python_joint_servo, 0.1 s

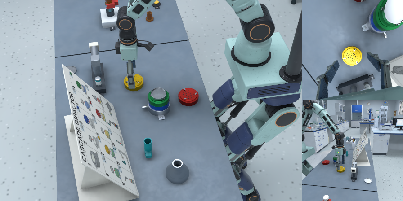R joints 5 31 -4 110 3 39 -2, 485 -65 854, -1 0 -100, 15 99 0, 104. Torso joints 321. Base. Camera 552 1170 2068, -7 -66 -74, -99 15 -3
arm.servo_j([0.086, 0.545, -0.065, 1.922, 0.047, 0.683, -0.032])
arm.gripper.move(0.104)
torso.move(0.321)
base.move(0.000, 0.000, 0.000)

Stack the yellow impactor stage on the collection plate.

arm.servo_j([0.083, 0.547, -0.066, 1.926, 0.045, 0.675, -0.029])
